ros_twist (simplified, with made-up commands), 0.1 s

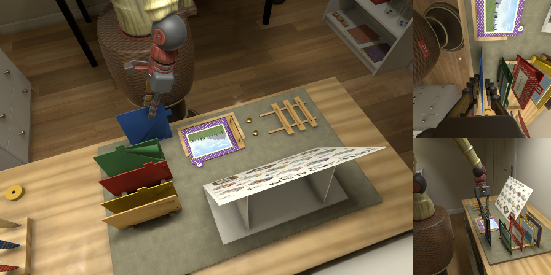R 415 -41 187, 2 -37 -93, 100 5 0, 14. Base. Camera 943 12 831, -51 11 -85, 28 96 -4

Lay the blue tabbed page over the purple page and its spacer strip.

twist: {linear: {x: 0.004, y: -0.035, z: 0.007}, angular: {x: 0.70, y: -0.01, z: 0.00}}
gripper: {position: 0.014}
cmd_vel: {linear: {x: 0.000, y: 0.000}, angular: {z: 0.00}}
